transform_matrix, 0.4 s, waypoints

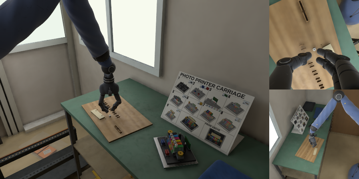R 287 -887 66, 1 4 -100, 34 94 4, 14, tips 0 -19 176, 15 17 178, -15 17 178. Base. Camera -691 -567 736, 79 -39 -47, -45 -89 -1
matrix: -0.940 0.342 0.010 0.287 0.342 0.939 0.035 -0.887 0.002 0.036 -0.999 0.066; gripper: 0.014; thumb: 0.000 -0.019 0.176; index: 0.015 0.017 0.178; middle: -0.015 0.017 0.178
base: 0.000 0.000 0.000

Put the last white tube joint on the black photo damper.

matrix: -0.866 0.499 0.024 0.285 0.500 0.865 0.042 -0.886 0.000 0.049 -0.999 0.031; middle: -0.015 0.018 0.178
